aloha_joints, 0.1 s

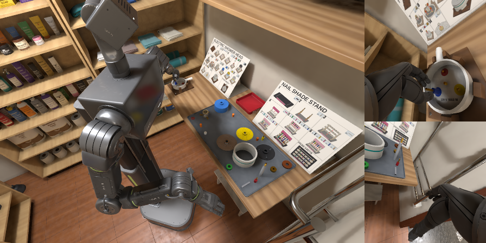R joints -17 18 -9 131 3 -75 19, 380 -198 139, 0 0 -100, 100 0 0, 81, tips 13 -10 103, 18 89 104, 3 90 105, -11 90 102, -24 88 86. L joints -51 17 64 81 37 -38 11, -52 690 72, -16 6 -99, -30 -95 -1, 19, tips 12 -23 104, 20 -55 106, 6 -55 106, -9 -34 54, -18 -34 48. Torso joints 930. Base. Camera 415 -419 925, -26 60 -75, 96 27 -11
[-0.897, 0.292, 1.121, 1.422, 0.654, -0.669, 0.188, 0.24, 0.012, -0.023, 0.104, 0.020, -0.055, 0.106, 0.006, -0.055, 0.106, -0.009, -0.034, 0.054, -0.018, -0.034, 0.048, -0.290, 0.313, -0.160, 2.280, 0.054, -1.308, 0.333, 1.00, 0.013, -0.010, 0.103, 0.018, 0.089, 0.104, 0.003, 0.090, 0.105, -0.011, 0.090, 0.102, -0.024, 0.088, 0.086, 0.930, 0.000, 0.000, 0.000]

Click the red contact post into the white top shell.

[-0.916, 0.256, 1.172, 1.650, 0.649, -0.821, 0.171, 0.24, 0.012, -0.023, 0.104, 0.020, -0.056, 0.105, 0.006, -0.055, 0.105, -0.009, -0.034, 0.056, -0.018, -0.034, 0.049, -0.289, 0.313, -0.160, 2.278, 0.054, -1.308, 0.332, 1.00, 0.013, -0.010, 0.103, 0.018, 0.089, 0.104, 0.003, 0.090, 0.105, -0.011, 0.090, 0.102, -0.024, 0.088, 0.086, 0.931, 0.000, 0.000, 0.000]
